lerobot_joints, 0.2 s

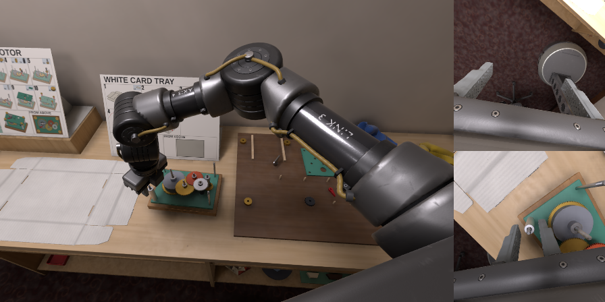R joints 92 -9 -108 78 -64 -2 -45, 524 93 102, 15 15 -98, 69 -73 0, 29. L joints 3 123 4 139 -68 26 145, 295 459 311, 0 0 -100, 0 -100 0, 110. Torso joints 759. Base. Head -17 48. Camera 126 -22 653, 64 -19 -75, -29 -96 0
{"right_j1.pos": 92.2, "right_j2.pos": -9.5, "right_j3.pos": -108.0, "right_j4.pos": 77.8, "right_j5.pos": -63.7, "right_j6.pos": -2.4, "right_j7.pos": -45.3, "right_grip.pos": 27, "left_j1.pos": 3.3, "left_j2.pos": 122.7, "left_j3.pos": 4.4, "left_j4.pos": 139.4, "left_j5.pos": -68.4, "left_j6.pos": 26.4, "left_j7.pos": 144.9, "left_grip.pos": 100, "t1.pos": 758.8, "forward.pos": 0.0, "left.pos": 0.0, "turn_left.pos": 0.0, "pan.pos": -16.9, "tilt.pos": 48.2}

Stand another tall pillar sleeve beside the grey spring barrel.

{"right_j1.pos": 95.9, "right_j2.pos": -8.7, "right_j3.pos": -106.8, "right_j4.pos": 80.3, "right_j5.pos": -65.0, "right_j6.pos": 0.2, "right_j7.pos": -43.4, "right_grip.pos": 27, "left_j1.pos": 3.5, "left_j2.pos": 122.9, "left_j3.pos": 4.5, "left_j4.pos": 139.3, "left_j5.pos": -68.4, "left_j6.pos": 26.7, "left_j7.pos": 144.8, "left_grip.pos": 100, "t1.pos": 757.4, "forward.pos": 0.0, "left.pos": 0.0, "turn_left.pos": 0.0, "pan.pos": -16.9, "tilt.pos": 48.3}
